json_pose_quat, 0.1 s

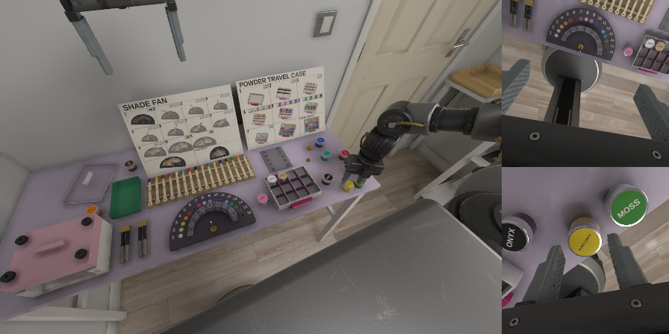R 347 -555 60, 0 0 -100, -53 -85 0, 46. L 514 -8 530, 0 0 -100, 0 -100 0, 110. Base. Camera 120 -31 675, 57 -25 -78, -41 -91 0
{"right": {"position": [0.347, -0.555, 0.060], "rotation": [0.000, 0.961, -0.277, 0.000], "gripper": 0.046}, "left": {"position": [0.514, -0.008, 0.530], "rotation": [0.000, -1.000, 0.000, 0.000], "gripper": 0.110}, "base": [0.000, 0.000, 0.000]}

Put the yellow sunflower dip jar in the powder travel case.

{"right": {"position": [0.348, -0.554, 0.051], "rotation": [0.000, 0.962, -0.273, 0.000], "gripper": 0.047}}
